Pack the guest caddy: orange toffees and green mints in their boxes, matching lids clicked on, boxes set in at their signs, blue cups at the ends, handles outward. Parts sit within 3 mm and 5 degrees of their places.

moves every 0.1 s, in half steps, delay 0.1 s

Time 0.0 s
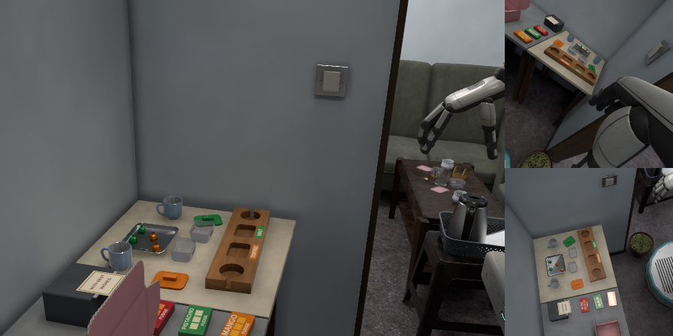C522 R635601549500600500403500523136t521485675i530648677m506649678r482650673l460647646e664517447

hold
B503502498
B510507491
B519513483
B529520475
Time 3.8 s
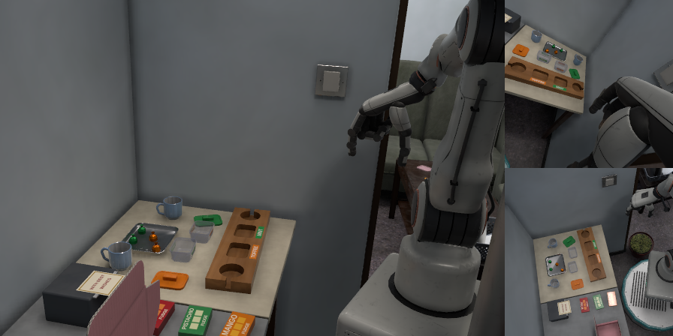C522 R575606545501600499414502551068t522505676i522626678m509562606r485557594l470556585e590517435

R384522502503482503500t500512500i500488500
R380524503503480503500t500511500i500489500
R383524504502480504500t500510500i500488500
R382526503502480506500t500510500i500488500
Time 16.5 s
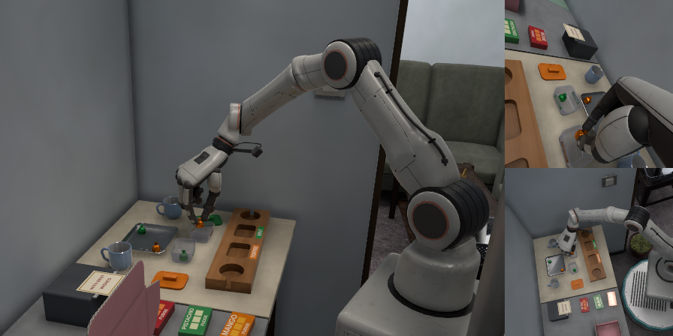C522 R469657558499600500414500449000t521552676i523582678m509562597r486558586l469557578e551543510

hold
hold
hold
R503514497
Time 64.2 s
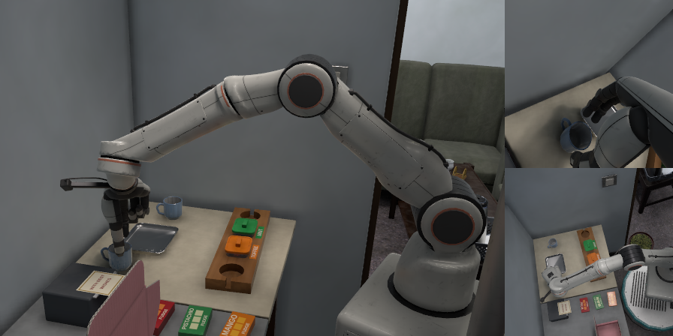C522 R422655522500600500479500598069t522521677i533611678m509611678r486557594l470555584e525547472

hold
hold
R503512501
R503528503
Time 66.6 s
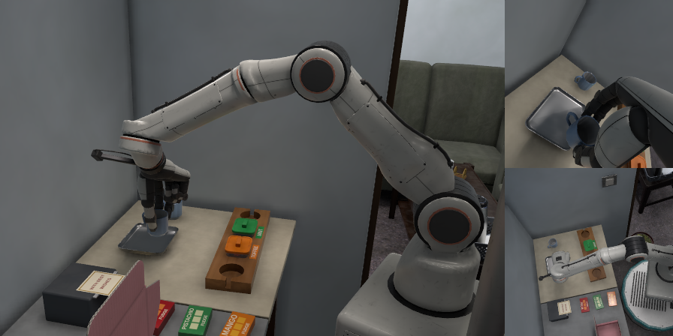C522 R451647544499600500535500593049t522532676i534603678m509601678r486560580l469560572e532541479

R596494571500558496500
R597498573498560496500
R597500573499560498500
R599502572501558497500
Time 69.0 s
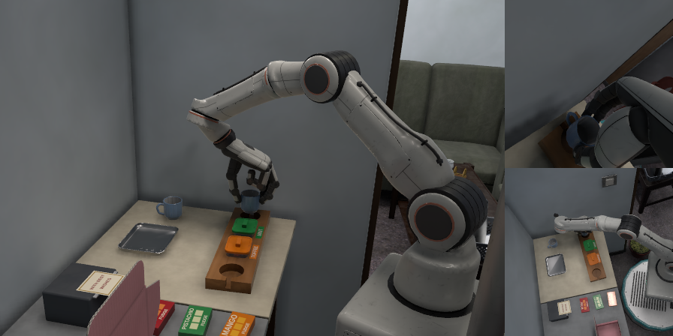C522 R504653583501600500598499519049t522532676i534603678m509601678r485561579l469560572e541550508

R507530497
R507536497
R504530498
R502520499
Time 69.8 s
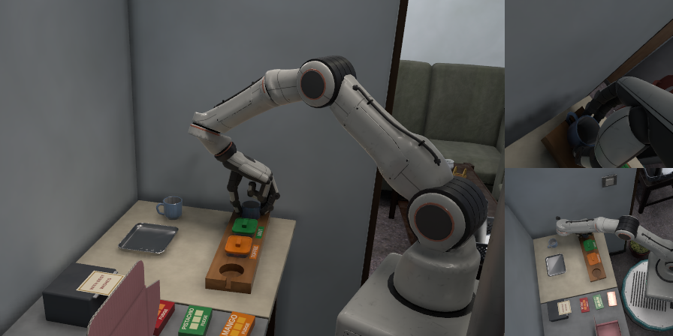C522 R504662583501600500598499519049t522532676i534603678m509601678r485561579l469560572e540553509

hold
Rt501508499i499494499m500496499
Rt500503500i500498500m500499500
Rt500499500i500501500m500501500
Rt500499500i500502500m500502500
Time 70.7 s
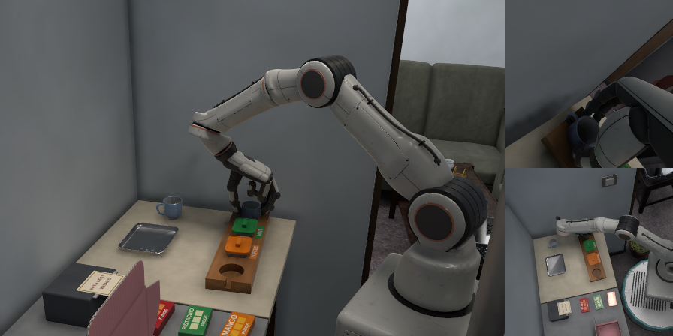C522 R504661583501600500598499519056t521528676i534606678m509605678r485561579l469560572e540552509

Rt500498500m500502500l501497506
Rr500497508l501498504
R501494497t500497500i500501500m500502500r500498506l501498507
R501476497t500495500i500504500m500505500l500500504
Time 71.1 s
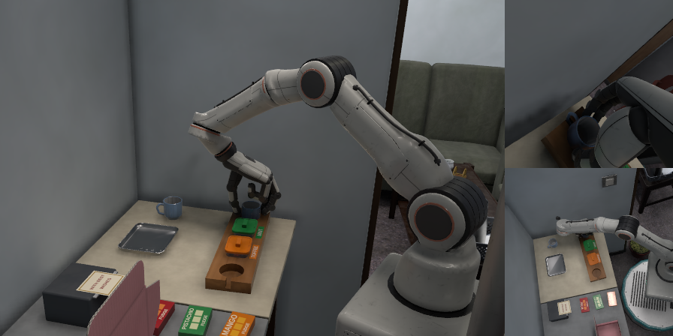C522 R505661583501600500598499519060t521526676i534607678m509607678r486558586l469557578e540552509

R497456499501498502500t500495500r500500503l500500504
R486452502501494502500r500500503l501500502
R467462505500486500500r500500503l501500502
R435478509499470498500r500500503
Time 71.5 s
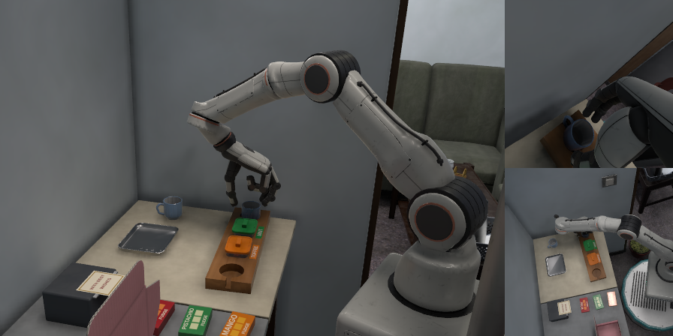C522 R501653584500600500597500524068t521522676i534611678m509612678r486558590l469557582e540550507

R404490513500454500500r500500503l501499501
R387498514501442502500l501499501
R379500517501432502500r500499502
R375498516501428502500l501499501
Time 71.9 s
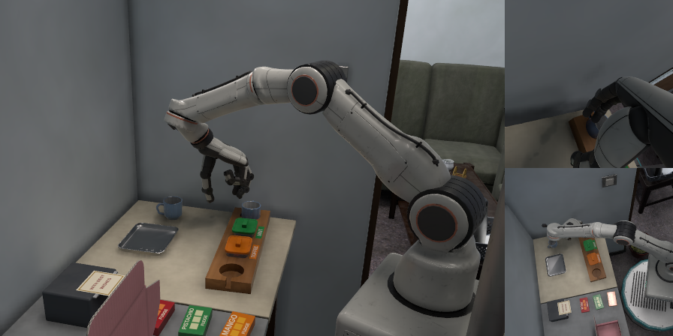C522 R478652587501600499579500561069t521521676i534611678m509612678r486557593l470556584e532557505

R379500517502432504500
R384500517502438506500
R394504515502446506500
R423512512502464506500
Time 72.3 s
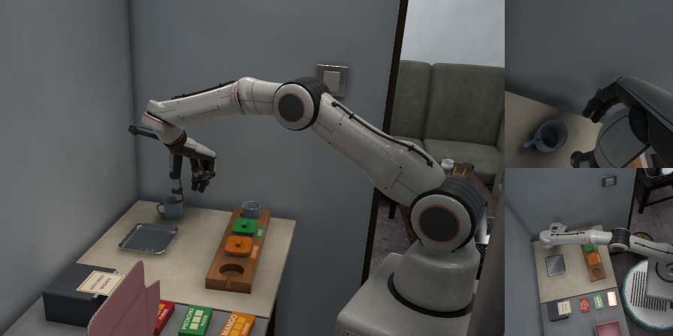C522 R453652591502600499544500590069t521521676i534611678m509612678r486557594l470555585e526566503

R449518508502478504500
R477512503502490504500
hold
hold
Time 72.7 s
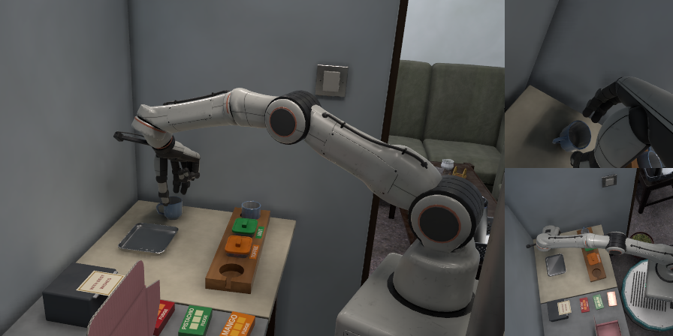C522 R446655592501600500534500594069t521521676i534611678m509612678r486557594l470555585e524570504

R503498501
R503502501
R503514503
R504528505
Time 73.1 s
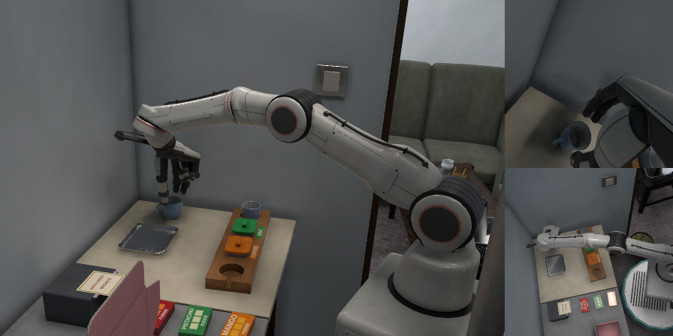C522 R446657592501600500534500594069t521521676i534611678m509612678r486557594l470555585e524571504

R503534503
R500528500t500503500i500497500m500497500
R502520499t500509500i500491500m500492500
R502514499t500512500i500488500m500488500
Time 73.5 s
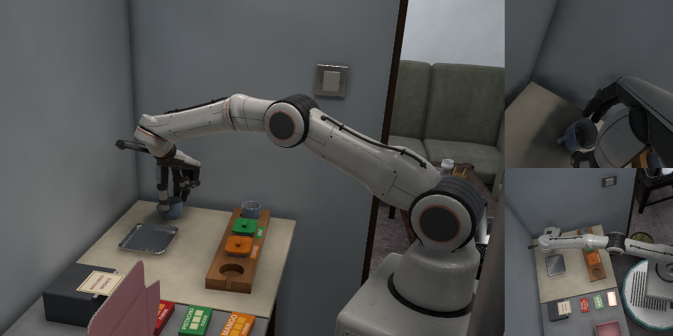C522 R446662593501600500534500594062t521525677i534607678m509608678r486557594l470555585e523574505

Rt500502500i500499500m500499500
Rt501503499i500500499m500500499r500501498l500501498
Rt501508499i499498499m500499499r500500496l501500496
Rt501513498i499493499m500493499r500500496l501501496
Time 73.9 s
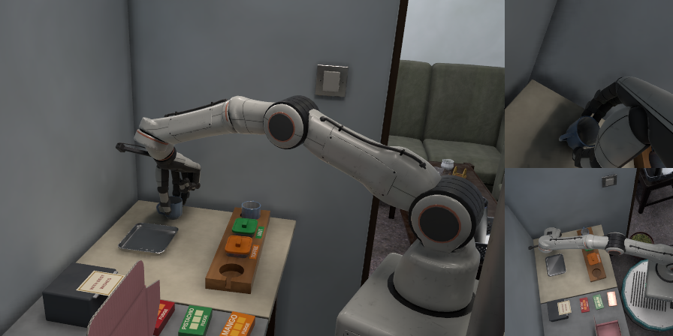C522 R446663593500600500535500594052t522531676i534604678m509604677r486557592l470556583e523574505

Rr500500496l501501496
Ri499492499r500500496l501501496
R504494498t500511498m500495499r500501496
R503478497500496500500r500501496l500501497
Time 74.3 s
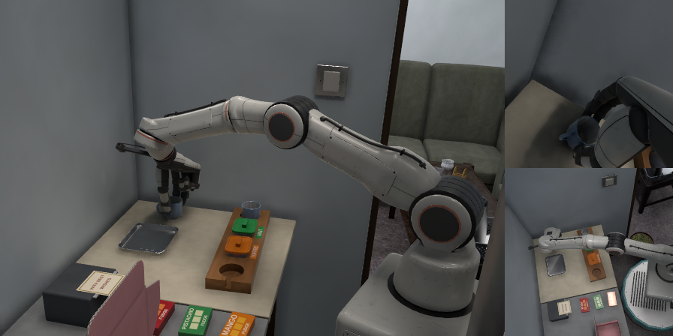C522 R446663592500600500535500594049t521532676i533603678m509602678r486557587l470557578e523574505

R505456491500494500500r500501496l500501497
R517446472500488500500
R530446451500482500500t501511498i500493499r499501496l500501497
R536454436498478501500
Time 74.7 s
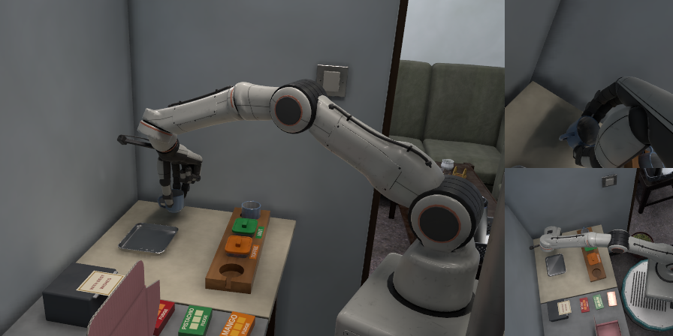C522 R449653587500600501526499597049t521532676i534602678m509602678r486558582l470558574e528558500

R542466427498476501500
R549476418500472500500r500502499l500501499
R554480409499468498500
R556486404497466499500
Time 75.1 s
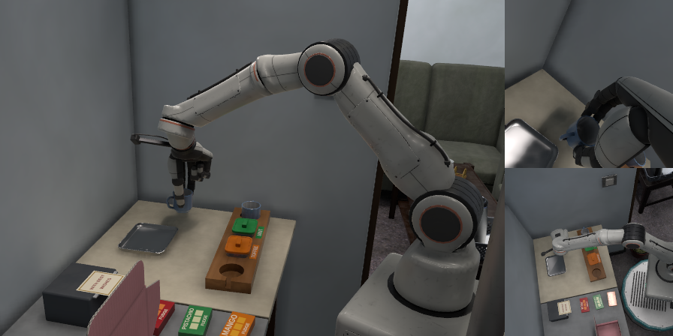C522 R460647567500600501501499600049t521532676i534602678m509602678r486560580l469560572e541537489

R557492401497464499500r499502499
R557496401497462499500
R558498403497462499500
R558498403497462499500
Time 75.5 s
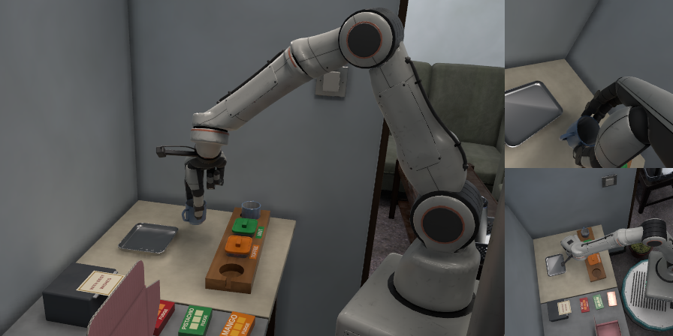C522 R470647548500600501476498597049t521532676i534602678m509602678r485561579l469560572e557523478

R558500403497462499500
R558502403497464499500
R555504406497466499500
R555506406497468497500
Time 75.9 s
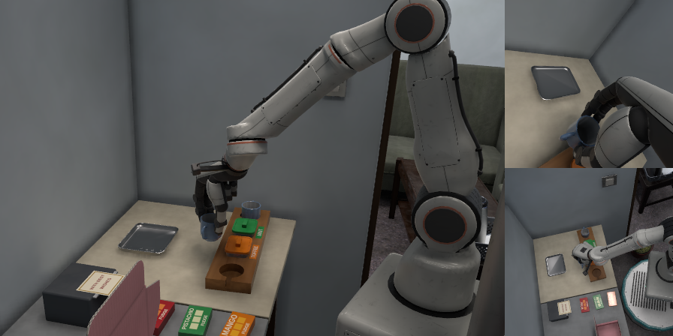C522 R482647527499600502450498587049t521532676i534602678m509602678r485561579l469560572e574516468

R553512412497472497500
R544518424497478499500
R533522448497486499500
R519520473497492497500
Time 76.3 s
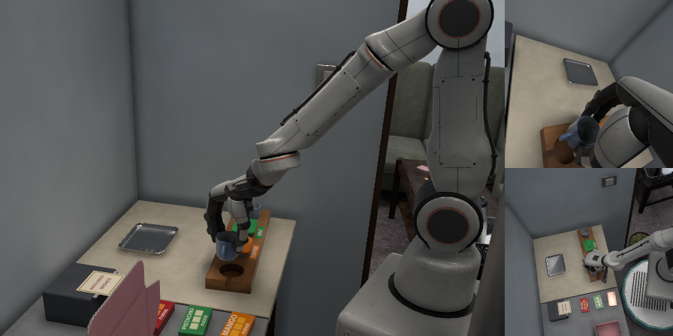C522 R491651510499600502436498577049t521532676i534602678m509602678r485561579l469560572e584514462

R507512491
hold
hold
hold
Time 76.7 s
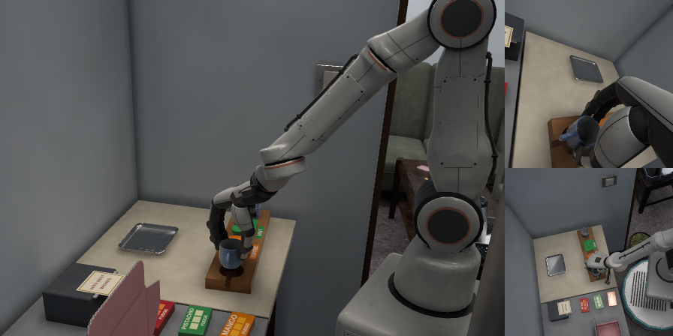C522 R492652509501600501435500576049t521532676i534602678m509602678r485561579l469560572e584514463

hold
hold
R501498502
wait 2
R503516503
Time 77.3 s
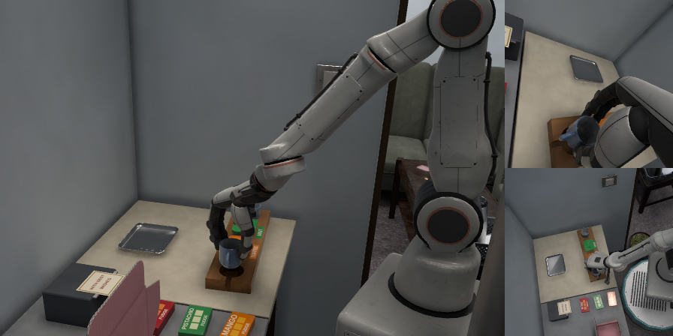C522 R492652509501600501435500576049t521532676i534602678m509602678r485561579l469560572e584514463

R506534504501500502500
R505540502t502511498i499493499
R504532498
R504524498
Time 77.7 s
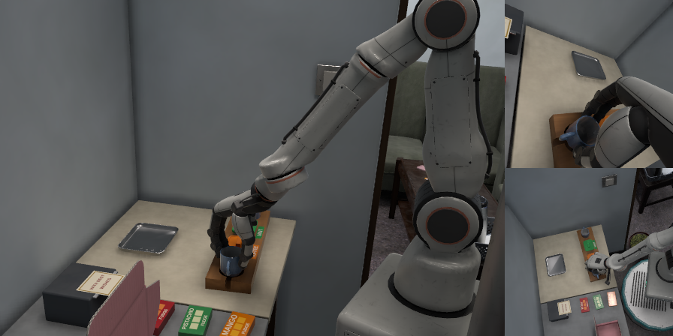C522 R492660510500600501435499576049t522532676i534602678m509602678r485561579l469560572e577515465

R503516501500502500500
R501506502
hold
R502498499
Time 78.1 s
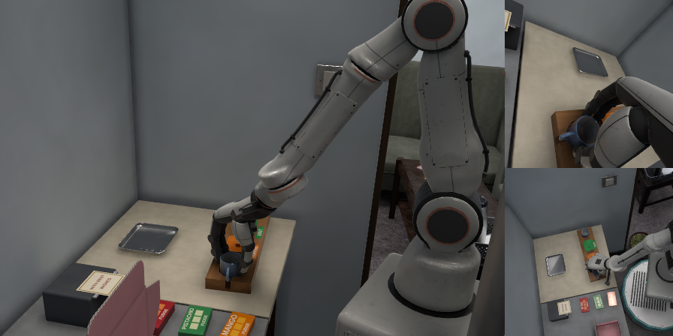C522 R492662510500600501436499577050t522531676i534602678m509602678r485561579l469560572e575516466

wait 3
Rt500505499i499496499m500498499
Rt500499500i500499500m500499500
Ri500501500m500501500
Rt500499500i500502500m500502500
Rt500499500i500503500m500503500
Rt500498500i500503500m500503500
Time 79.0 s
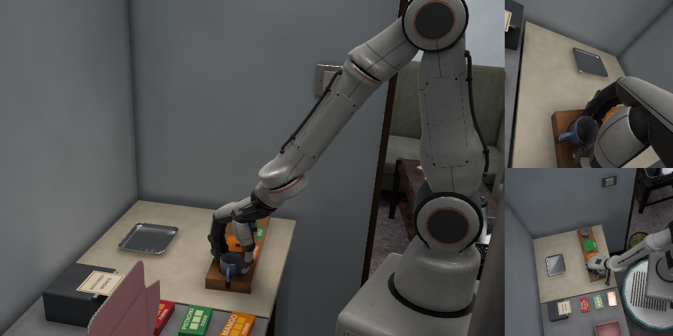C522 R492662510500600501436499577054t522529676i534605678m509604678r485561579l469560572e575516466

Rt500497500i500503500m500503500
Rr500499502l500499502
Rr500497509l501497507
Rm500501500r500498506l501498505
R502486499t500495500i500504500m500505500r501496506l501498507
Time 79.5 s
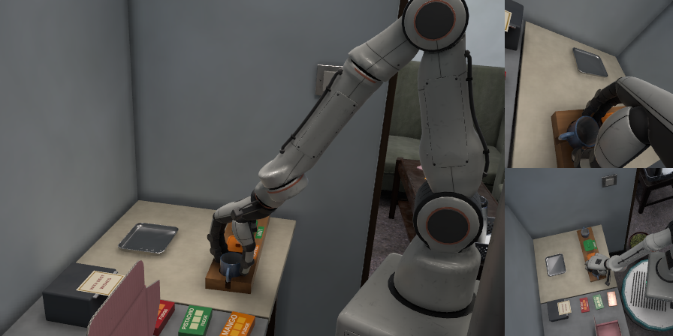C522 R492662510500600501436499577059t522526676i534608678m509607678r485558586l469557578e575516466

R500462500r501498505l500500504
R501440497t500495500i500504500m500505500r500498504l500500502
R503426492t500493500i500507500m500507500r500500503l501500502
R509424470r500501502l501500502
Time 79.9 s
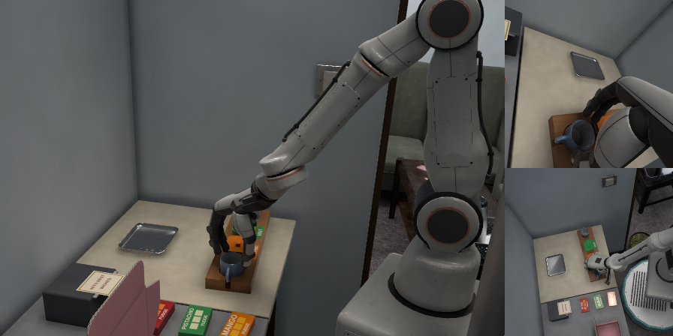C522 R493653509500600501436499577070t521521676i534612678m509612678r486556591l469557581e586514462

R519430436r500501502
R530440408r500501502l500499502
R535454400
R530468408
